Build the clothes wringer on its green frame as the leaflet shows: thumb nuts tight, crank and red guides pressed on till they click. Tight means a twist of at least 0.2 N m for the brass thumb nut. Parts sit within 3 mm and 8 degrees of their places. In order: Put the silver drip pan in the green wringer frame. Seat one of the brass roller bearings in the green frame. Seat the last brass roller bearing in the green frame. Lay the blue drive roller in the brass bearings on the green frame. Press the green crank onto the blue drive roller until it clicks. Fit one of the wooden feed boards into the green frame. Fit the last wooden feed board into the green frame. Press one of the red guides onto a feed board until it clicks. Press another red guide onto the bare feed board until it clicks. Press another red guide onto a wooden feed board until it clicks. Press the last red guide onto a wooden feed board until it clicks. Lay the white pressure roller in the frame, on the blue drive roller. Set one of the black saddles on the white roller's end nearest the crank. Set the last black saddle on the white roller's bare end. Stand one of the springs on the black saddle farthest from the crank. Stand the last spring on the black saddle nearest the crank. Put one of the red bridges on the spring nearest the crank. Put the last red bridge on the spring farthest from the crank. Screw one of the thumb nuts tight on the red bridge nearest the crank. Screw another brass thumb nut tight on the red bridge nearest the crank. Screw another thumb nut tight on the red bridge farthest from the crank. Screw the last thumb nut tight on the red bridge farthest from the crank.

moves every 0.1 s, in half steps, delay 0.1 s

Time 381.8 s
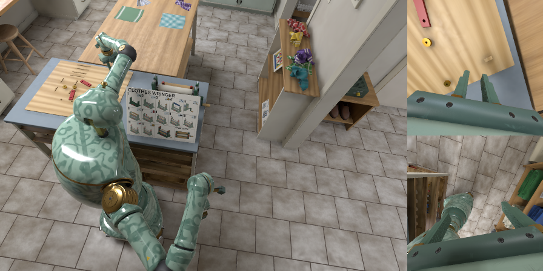C557 R515737326500600501538501407110e491704259 L371773557501600500573499568026e420698505

L374522478500478502500
L373524476500480500500
L373528474500480500500
L383532476502480501500
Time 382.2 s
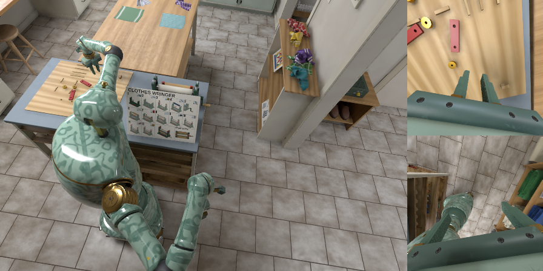C557 R515737326500600501538501407110e491704259 L343778552501600499562500579026e400704509

L407534481502482501500
L433532487502486501500
L459528493500492500500
L479520497500496500500
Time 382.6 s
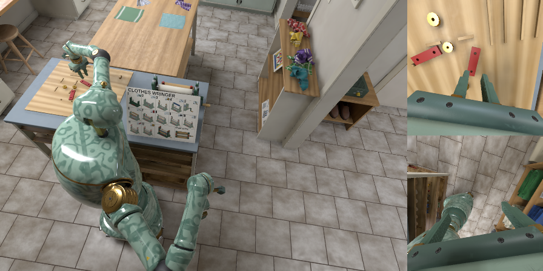C557 R515737326500600501538501407110e491704259 L324786548501600500552500586026e380711508

hold
L498502500
hold
hold
